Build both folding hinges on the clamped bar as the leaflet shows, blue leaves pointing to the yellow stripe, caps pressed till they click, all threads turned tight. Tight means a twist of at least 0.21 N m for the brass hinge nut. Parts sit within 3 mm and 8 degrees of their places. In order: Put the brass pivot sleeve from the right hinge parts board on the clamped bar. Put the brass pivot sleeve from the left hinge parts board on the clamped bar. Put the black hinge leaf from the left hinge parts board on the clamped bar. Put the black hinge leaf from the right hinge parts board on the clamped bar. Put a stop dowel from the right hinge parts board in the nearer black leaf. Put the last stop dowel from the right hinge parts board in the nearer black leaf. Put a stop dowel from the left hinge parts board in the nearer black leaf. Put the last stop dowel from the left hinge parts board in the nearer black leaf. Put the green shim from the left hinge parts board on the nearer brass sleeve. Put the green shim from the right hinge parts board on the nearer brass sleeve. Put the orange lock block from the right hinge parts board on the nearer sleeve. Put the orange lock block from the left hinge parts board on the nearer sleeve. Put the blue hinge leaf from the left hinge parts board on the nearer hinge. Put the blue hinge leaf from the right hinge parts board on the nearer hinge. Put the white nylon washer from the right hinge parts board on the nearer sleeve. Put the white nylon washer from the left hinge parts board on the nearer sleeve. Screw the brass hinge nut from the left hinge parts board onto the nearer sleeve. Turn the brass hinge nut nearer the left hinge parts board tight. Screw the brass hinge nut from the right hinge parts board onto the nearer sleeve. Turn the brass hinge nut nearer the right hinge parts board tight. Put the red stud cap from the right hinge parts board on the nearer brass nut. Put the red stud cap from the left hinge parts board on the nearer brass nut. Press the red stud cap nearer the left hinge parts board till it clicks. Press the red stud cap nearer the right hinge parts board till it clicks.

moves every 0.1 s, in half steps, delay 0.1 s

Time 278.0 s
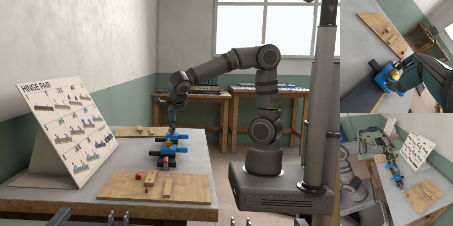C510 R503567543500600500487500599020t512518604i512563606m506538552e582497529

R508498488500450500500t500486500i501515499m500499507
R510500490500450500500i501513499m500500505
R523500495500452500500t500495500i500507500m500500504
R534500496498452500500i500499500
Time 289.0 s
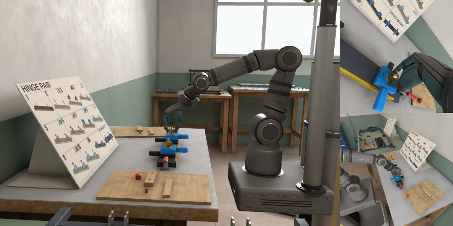C510 R503567544500600500405500530009t512524604i513555605m506537557e604498532

R500502502502630500500
R502500502502630502500
R502500502502632502500m500500498
R502500502502632502500
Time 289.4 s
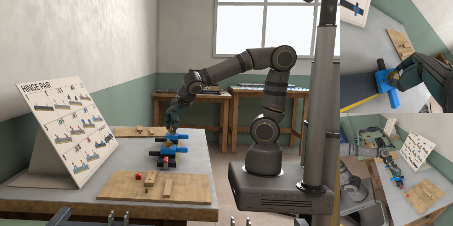C510 R503568545500600500449500586009t513524604i513556605m506537555e593497526

R502500502502624500500
R502500500502588500500
R502500500502548500500m500501499
hold
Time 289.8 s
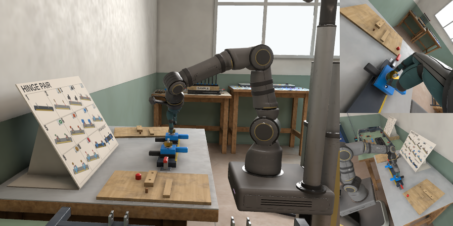C510 R503568545499600501516499599009t514524604i513555605m506537553e576498532

hold
hold
R500500500500500500500
hold
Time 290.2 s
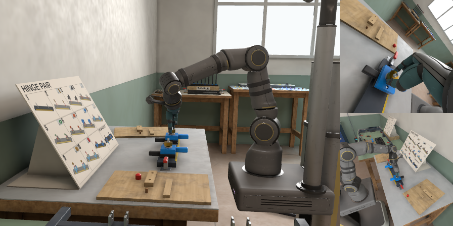C510 R503568545498600501523499597010t514524604i513555605m506538552e574498533

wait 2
Rt502530486i507465482
Rt500514496i502484495
R502502500500500498500t500499500i500501500
Rt500499500
Rt500498500i500501500
Rt500498500i500501500
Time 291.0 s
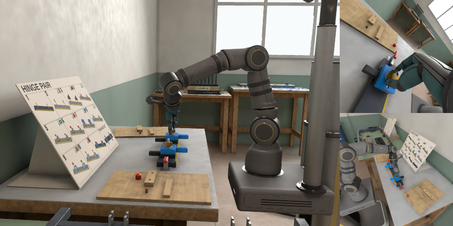C510 R503568545499600501523499597013t514522604i512558606m506538552e574499533

Rt500495500i500503500
Rt499491500i500510499m500499504
Rt499491500i501510499m500498506
Ri501506499m500499507
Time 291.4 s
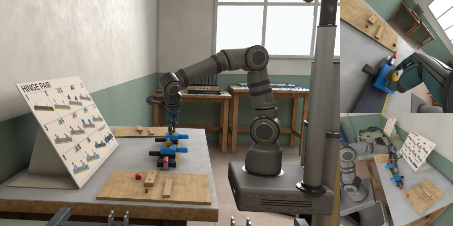C510 R503568545499600501523499597022t514516604i512564605m506537554e574499533

Rt499497500i500501500m500500505
Rm499501504
hold
Rm500500502
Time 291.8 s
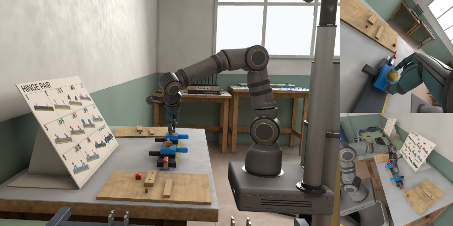C510 R503568545499600501523499597028t513512604i513567605m505537561e574498533

Rm500500501
R498500502500480500500
R498500500500456500500
R500498500500424500500
R500498500500400500500
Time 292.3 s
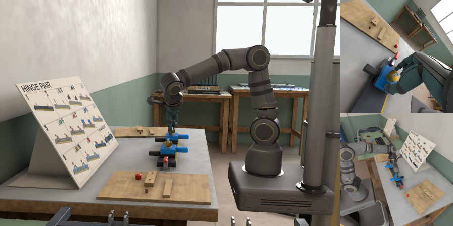C510 R503568545499600501514499599028t513512604i512567605m505537562e576498532

R500498502500384498500
R500500502500376498500
R500500502500374500500
R498498500500372500500
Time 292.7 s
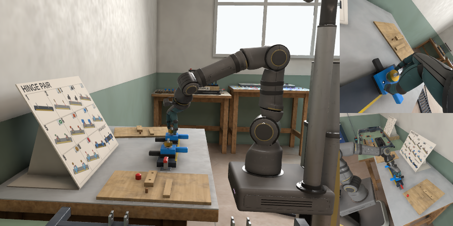C510 R503568545500600500455500589028t513512604i512567605m505537562e592497526

R498496500500374502500
R498496502502374502500
R498498502502374502500
R497500505502374502500
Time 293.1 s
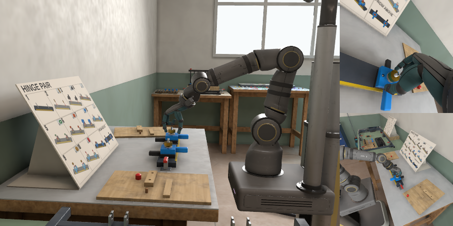C510 R503568544500600499407500538028t513512604i512567605m505537562e603498529

R497502505500374500500
R497502505500372500500
R498502502500372500500e423496540
R498502502500372500500
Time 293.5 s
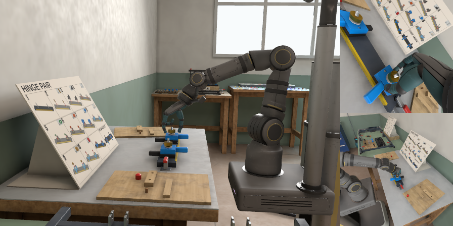C510 R503568545501600500406501467028t513512604i512567605m505537562e601499543

R498500502500386500500
R497496503500404502500e358500381
R496492501501436504500
hold
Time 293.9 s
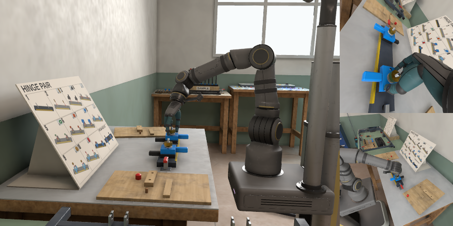C510 R503568545502600500446501416028t513512604i512567605m505537562e581497536

R500502502498486500500
hold
hold
hold
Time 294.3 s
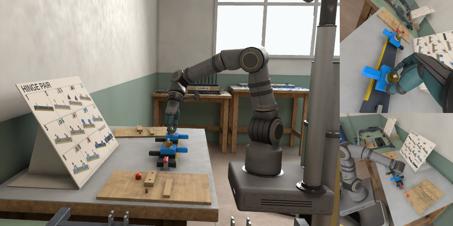C510 R503568545500600500460500408028t513512604i512567605m505537562e573499529

Rt500505500i500496500
Ri500495500
Rt500505500i500495500
Rt500504500i500495500
Rt500504500i500495500
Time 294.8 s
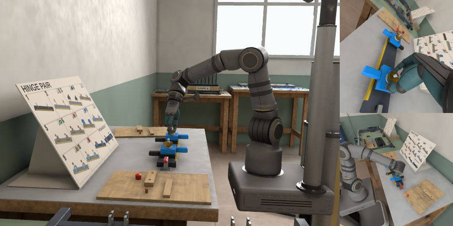C510 R503568545500600500460500408022t513516604i513563605m505537562e573499529

Ri500495500
Rt500503500i500495500
Rt500503500i500495500
Rt500504500i500497500
